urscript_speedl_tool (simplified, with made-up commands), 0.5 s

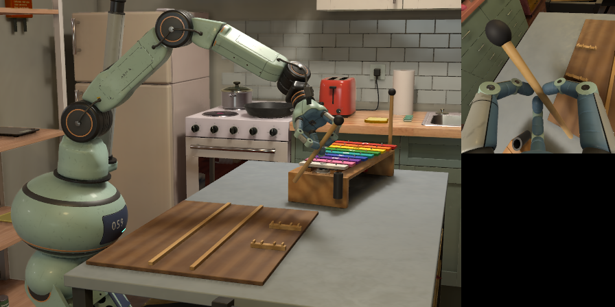R 226 298 1637, 23 62 -75, -79 56 23, 15, tips 0 -16 132, 14 8 133, -13 7 132. Base. Camera 483, 0 19 98, 100 1 0

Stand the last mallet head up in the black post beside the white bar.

speedl(in_tool([-0.056, -0.066, -0.113, 0.66, 0.21, 0.02]), a=5)
rq_move(253)
set_thumb([0.000, 0.000, 0.000])
set_index([0.000, 0.000, 0.000])
set_middle([0.000, 0.000, 0.000])
set_base([0.000, 0.000, 0.000])
